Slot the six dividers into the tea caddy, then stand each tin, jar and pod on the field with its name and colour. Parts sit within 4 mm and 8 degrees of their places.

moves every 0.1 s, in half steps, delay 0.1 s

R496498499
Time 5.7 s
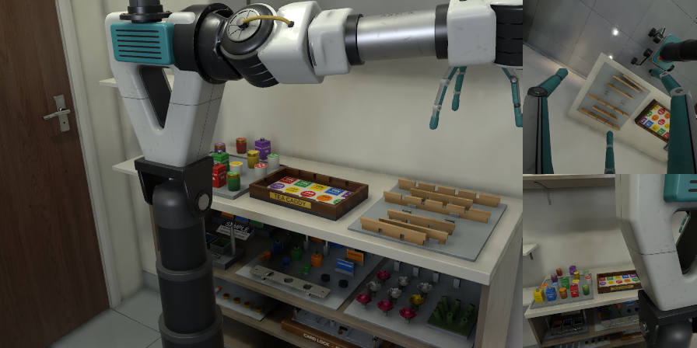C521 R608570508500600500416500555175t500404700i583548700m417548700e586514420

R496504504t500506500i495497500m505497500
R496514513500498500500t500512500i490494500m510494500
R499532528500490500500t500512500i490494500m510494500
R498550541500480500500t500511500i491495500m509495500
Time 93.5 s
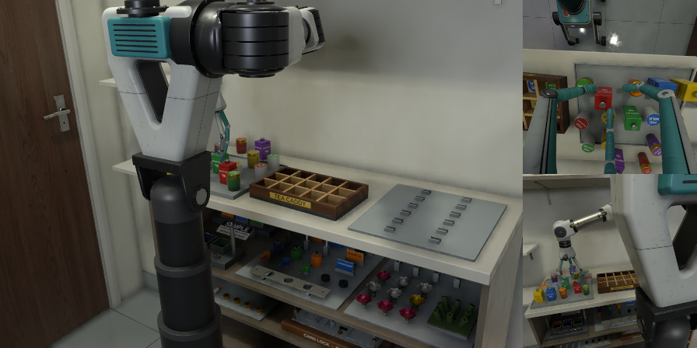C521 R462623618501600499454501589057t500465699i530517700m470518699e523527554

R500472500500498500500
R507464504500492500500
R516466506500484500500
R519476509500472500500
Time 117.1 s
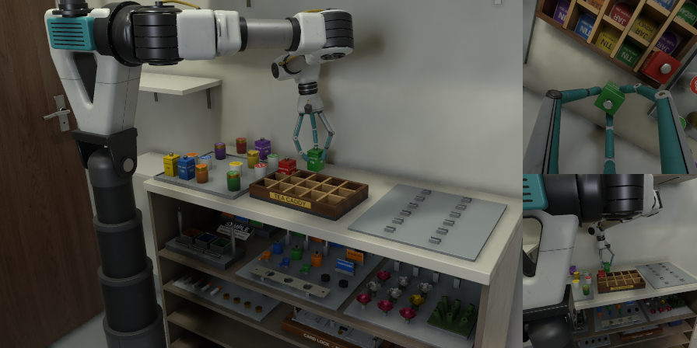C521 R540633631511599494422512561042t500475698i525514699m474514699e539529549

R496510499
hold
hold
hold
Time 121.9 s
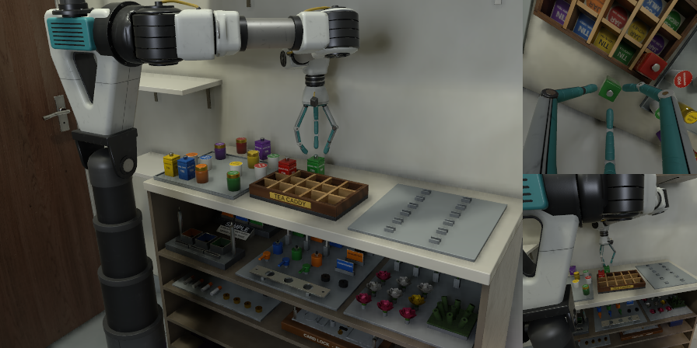C521 R539625630501600500420501561057t500465699i530517699m470518699e541527542

hold
R497508500499498501500
R497518500
R497530500
R497534500e497512503
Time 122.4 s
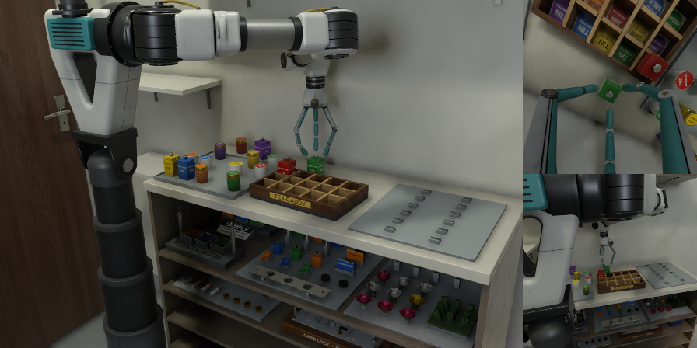C521 R539628631500600499420500560057t500465699i530517699m470518699e541528543

R497530500
R497522500t500503500i498499500m502499500
R497512500t500508500i493496500m507496500
R496508499t500501500i498499500m502499500
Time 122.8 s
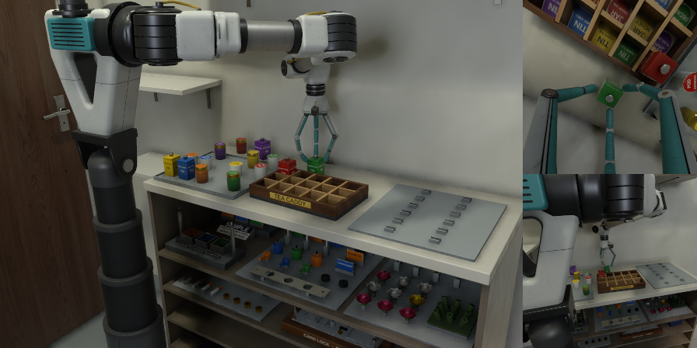C521 R539633631500600499420500560051t500469699i528516699m472516699e540530544

Rt500505499i493496499m507496499
Rt500507498i490494497m510494497
Ri490494497m511494497
Rt500506499i489495498m511495498
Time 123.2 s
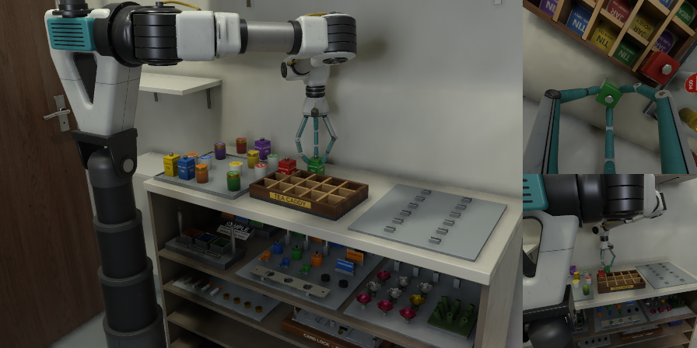C521 R539633631500600499420500560043t500473698i525513699m474514699e540530544

Ri489496498
R499494499
R499482499
R497466500m511495497
R497438500
R496418499
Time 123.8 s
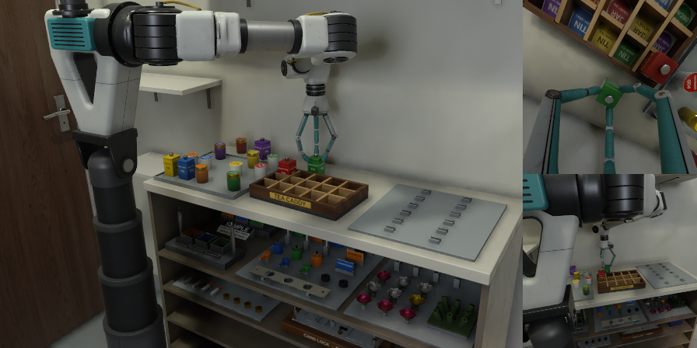C521 R539630631500600499420500560043t500474699i525513699m474514699e541528543

R492406491e507460480
R485410478e510458468
R468422452500502500500e512464444
R452436425e514472427
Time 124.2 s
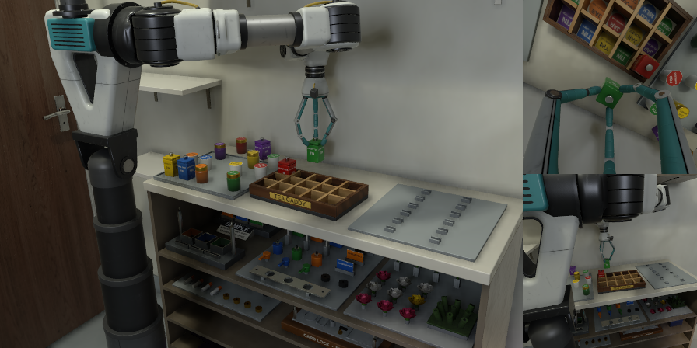C521 R538615628500600500420500560043t500474699i525513699m474514699e542521537

R446454414500502500500m512496497
R452468419500502500500
R463488440
R474500460
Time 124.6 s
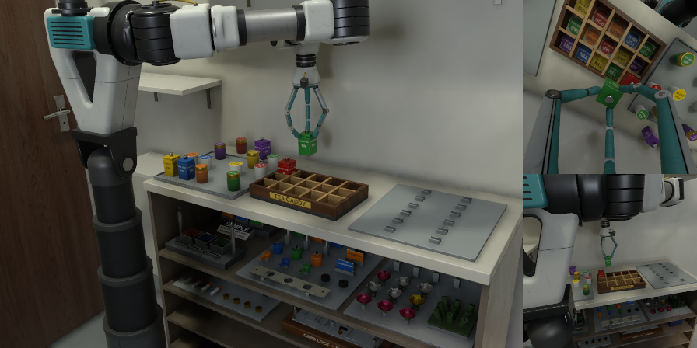C521 R530607614500600500421500561043t500474699i525513699m475514699e544519524

R485508481
R491508492
R494504497499500501500
hold
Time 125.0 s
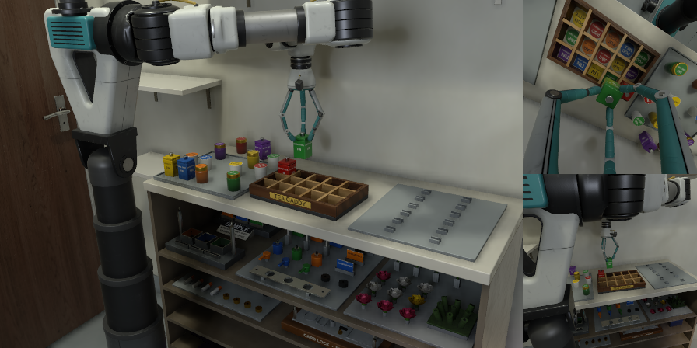C521 R527608611500600500421500561043t500474699i525513699m475514699e544520522

Ri488496497
hold
hold
R497512500
R496528499501502499500
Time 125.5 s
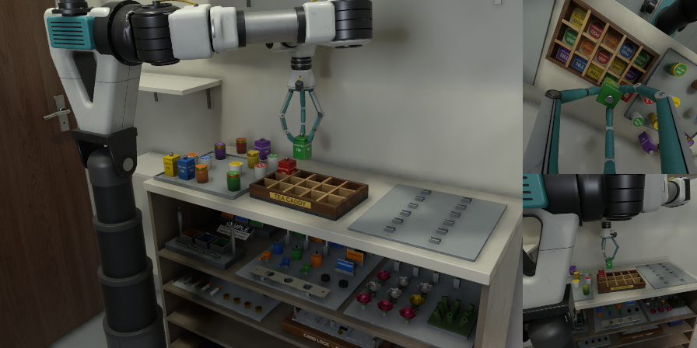C521 R527609611499600500421500561043t500474699i525513699m475514699e544520522

R496552499
R496568502e499524510
R497572500
R497564500
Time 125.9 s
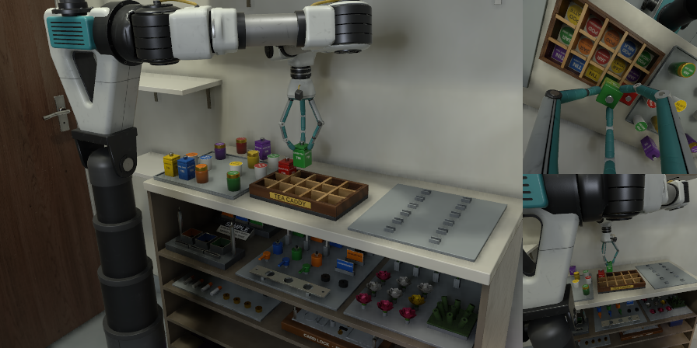C521 R527619611500600500421500562043t500474699i525514699m475514699e544524524

R496552499
R497542497
R497530500i488497497m512496497
R499518499
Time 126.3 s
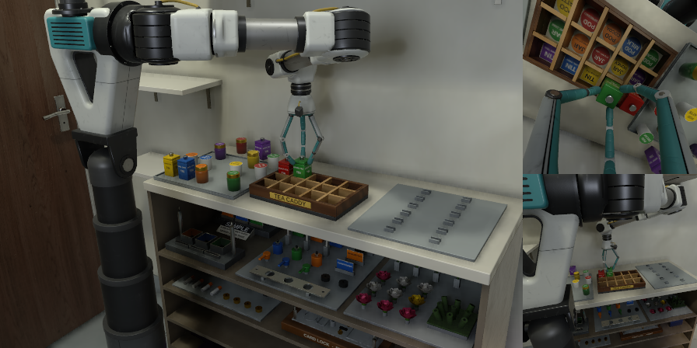C521 R527628611500600500421500562043t500474699i525514699m475514699e544528525

R497508500
hold
R496498499
hold
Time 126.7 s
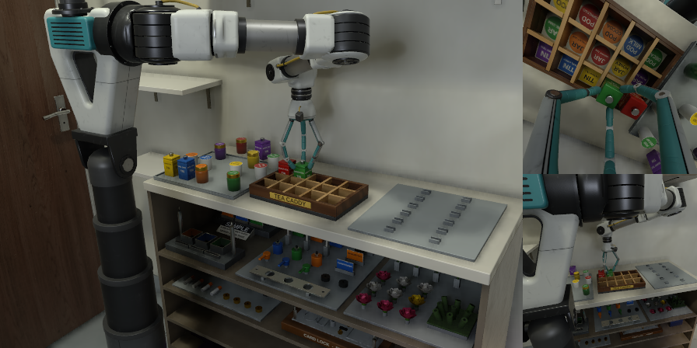C521 R527630611500600500421500562043t500474699i525514699m474514699e544528525

hold
Rt500502500i494498499m506498499
Rt500499500i500500501m501500500
Ri501501500m499500500
Rt500499500i501501500m499501500
Rt500498500i502501500m499501500
Rt500497500i502502500m498502500
hold
Rt500498500
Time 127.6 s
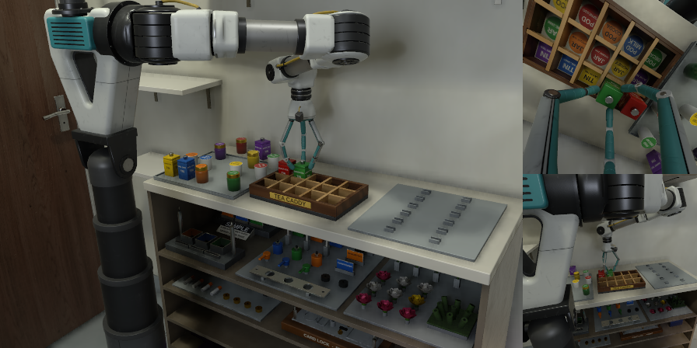C521 R527630611500600500421500562051t500470699i528516700m471516700e544528525

R497490500t500498501i501500500
R497478500i501500500
R494462500t500498500
R487448502t500499500
R468446509t500498500i501501500m499501500
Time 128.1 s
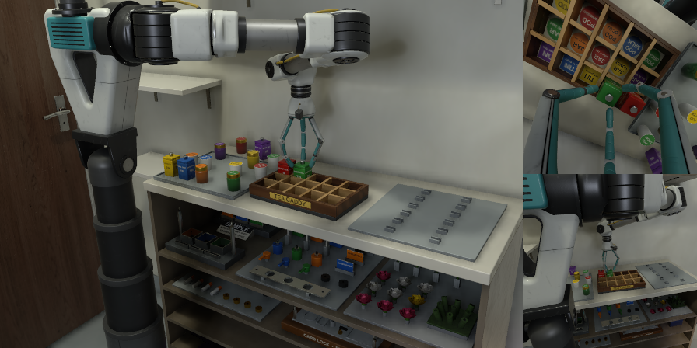C521 R527626611500600500421500562054t500467699i529516700m471516700e544526525

R437456519e498482523
R408472528499502499500i501501500e494490548
R389482535499506499500t500499500e491494564
R380492538500510500500e487502572
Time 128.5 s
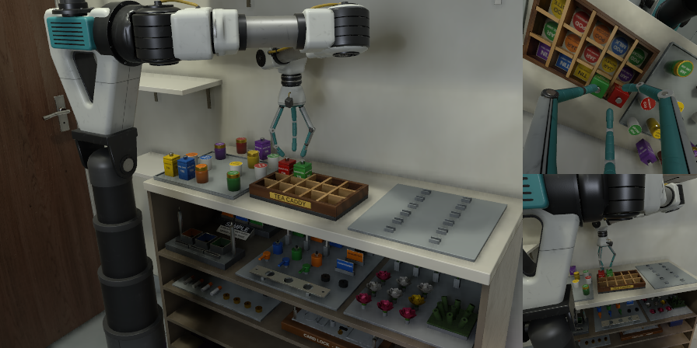C521 R516619615500600500422500562056t500466699i530517700m470517700e543524532

R375496538500512500500e482504580
R375496538500514500500
R375496538500516500500
R375496538500518500500
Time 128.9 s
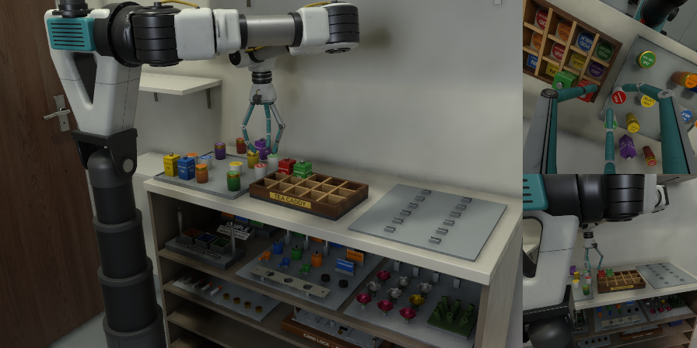C521 R494619622501600500427501568057t500465699i530517700m470517700e539525548

R375496538501518501500
R375496538501518501500e457512587
R375498538501518501500e451510588
R376496540500518500500e441510593
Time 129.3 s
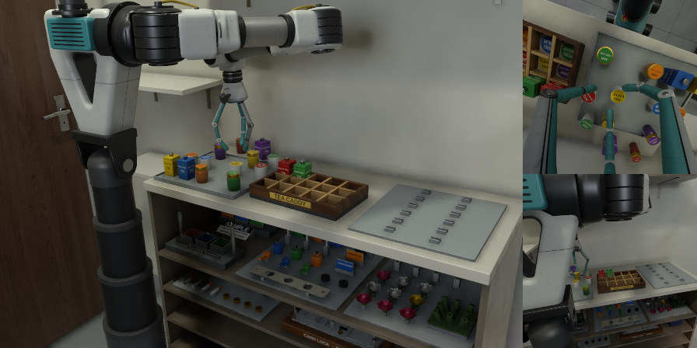C521 R472618629501600500435501576057t500465699i530517700m470517700e531527566

R376496540500518500500e436512590
R375496538500518500500e430514588
R376496537501516501500e427512582
R376498537501514501500e422514578
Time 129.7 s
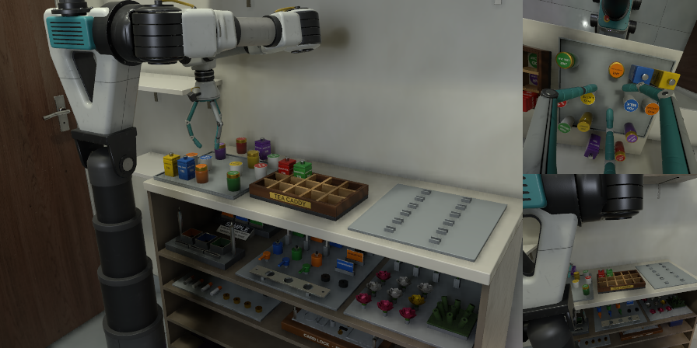C521 R450618636501600500444501583057t500465699i530517700m470517700e518529583

R379498537501510501500e419512573
R389504535501508501500e423516562
R405510528e431514551
R430516521
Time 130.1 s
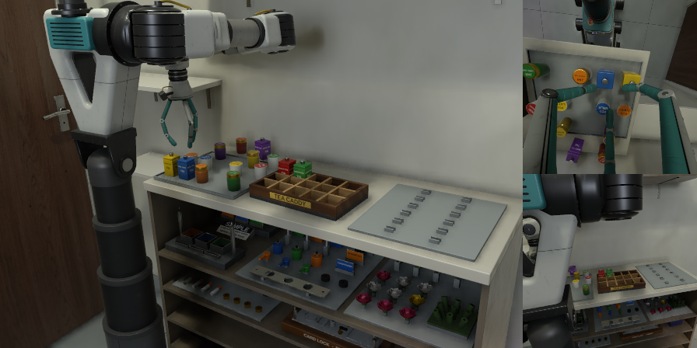C521 R430619643501600500450500586057t500465699i530517700m470517700e504531595

R454518513
R476518506500500500500
R489514501
R494508500
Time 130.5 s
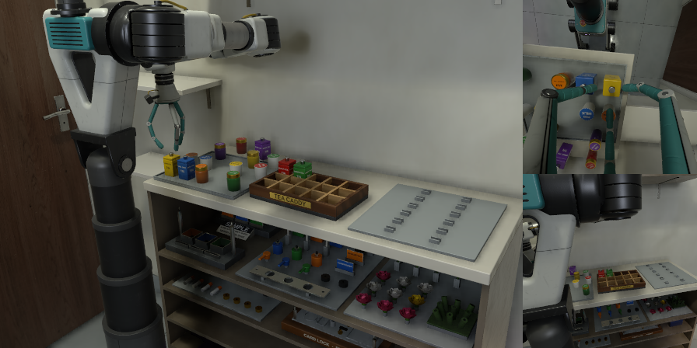C521 R422622645501600500450501587057t500465699i530517700m470517700e499534598

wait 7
R499498499
hold
hold
hold
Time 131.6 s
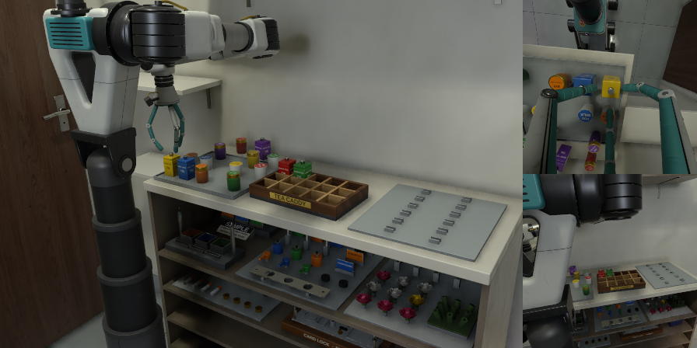C521 R422623645500600500450500587057t500465699i530517700m470517700e499534598

R494504497500510500500
R493512496500518500500
R491526495500516500500
R493536496
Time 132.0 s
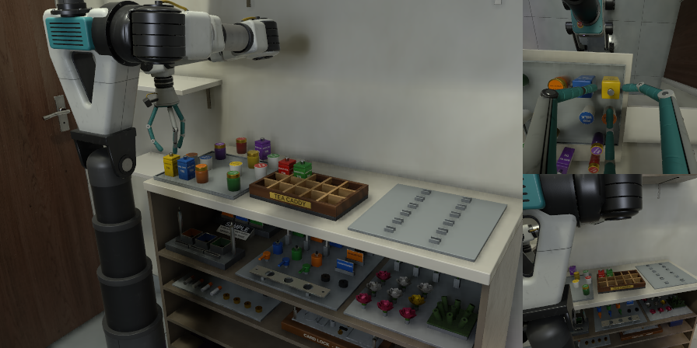C521 R422625645500600500457500590057t500465699i530517700m470517700e498536598

R494536497
R497528500t500503500i497499500m503499500
R497518500t500508500i493496500m507496500
Rt500501500i498499500m502499500
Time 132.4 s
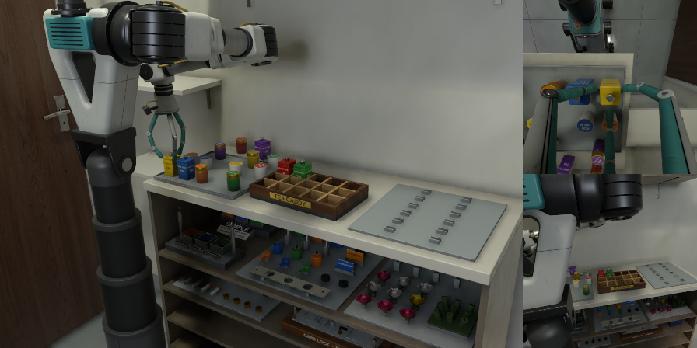C521 R421631645500600500457500591050t500469699i527516700m473516700e497539598

Rt500505499i493495498m507496498
R499500499t500508498i489493497m510494497
R499500499
Rt500509498
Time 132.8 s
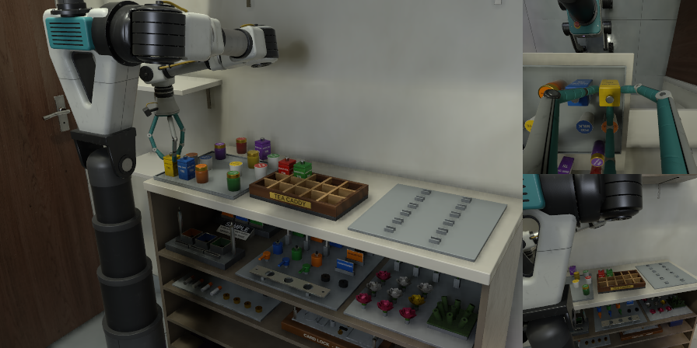C521 R421631645500600500457500590043t500471699i524515699m478513698e497540598

Ri491493498
R496496499i491492498
R496486499
R497470500
R497444500
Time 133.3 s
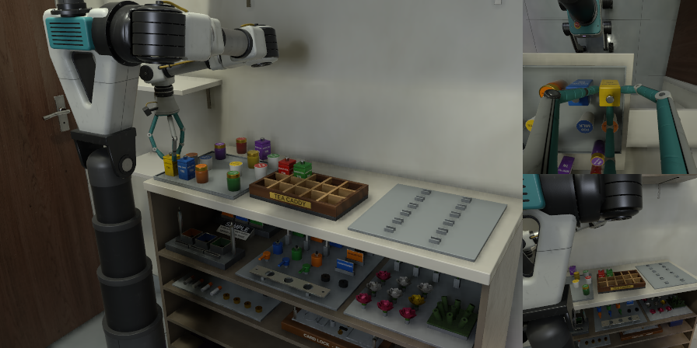C521 R421629645500600500457500590043t500471699i524515699m478513698e498539598

R499424499
R499410499e509448502
R500408497e511448499
R515422492e521450492
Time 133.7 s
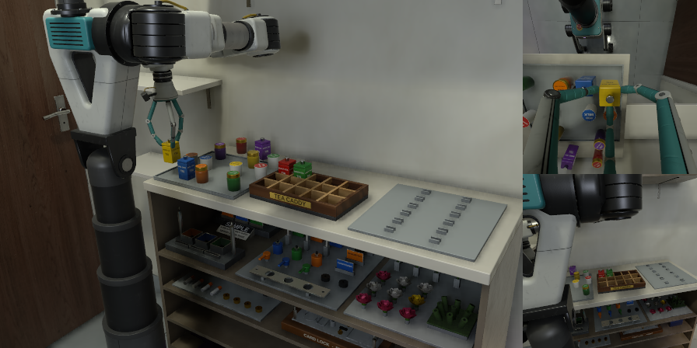C521 R421615645500600500457500590043t500471699i524515699m478513698e499530598

R537440485500502500500
R569462473500506500500
R596476465500512500500t500507499i491491497m507497499
R608488460500524500500
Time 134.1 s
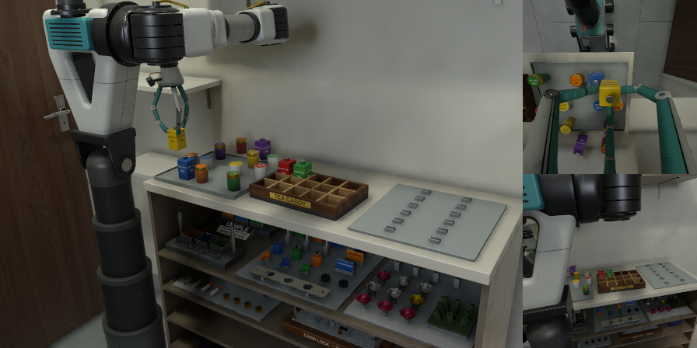C521 R432607641500600501460500592043t500471699i524515699m478513698e509525591

R610494458499532499500
R598496462499538499500
R587498465499542499500
R579498471500544500500e556492432
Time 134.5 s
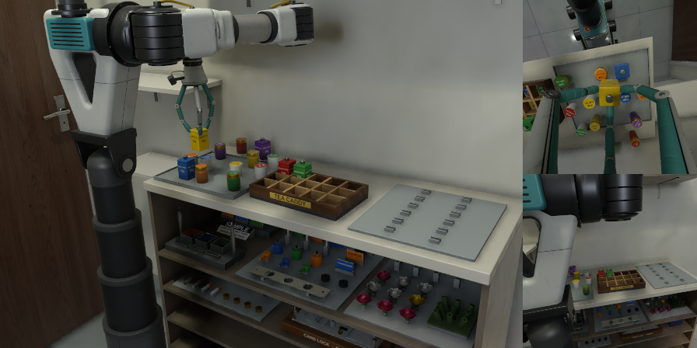C521 R451606634500600500481500598043t500470699i525514699m479513699e523525578

R576498472499544499500e549494434
R573496472499544499500e545494435
R573496472499544499500
R573500472499544499500
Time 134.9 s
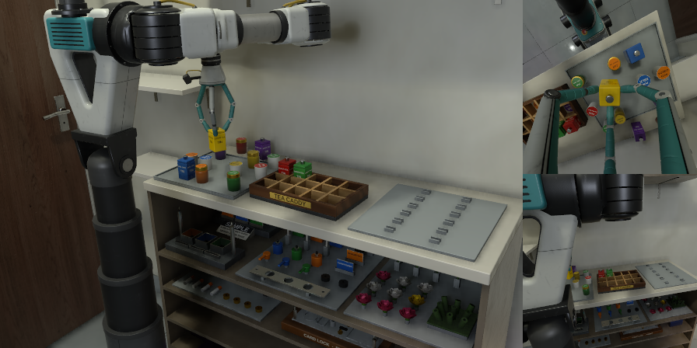C521 R465606629500600500509500600043t500470699i525514699m479513699e531524566

R576496472500544500500
R576496472500544500500
R575496470500544500500
R573498472499544499500
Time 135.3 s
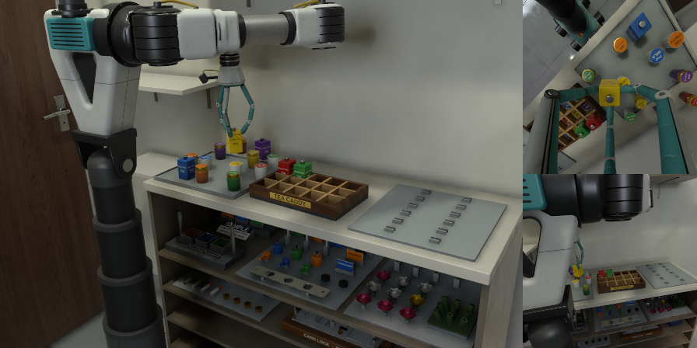C521 R479606624500600500536500593043t500470699i525514699m479513699e537525553

R573498472500542497500t500508498m506496498
R573498472500542497500e524496428
R573496472501544499500e521494428
R573496472500544500500e517494432
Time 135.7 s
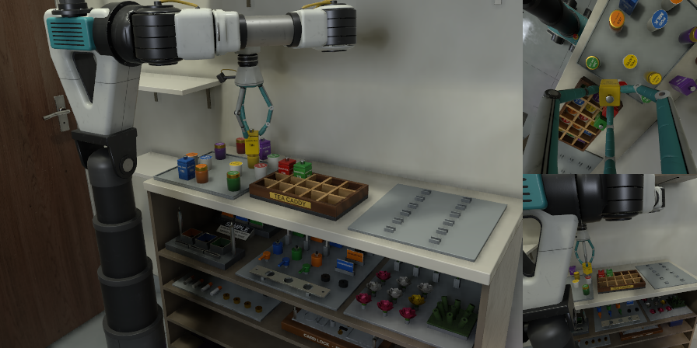C521 R493606619500600500559500581042t500471699i525514699m479513699e541524541

R573498472500544500500e516498431
R576496472500544500500
R578496470499544499500
R585496468499544499500
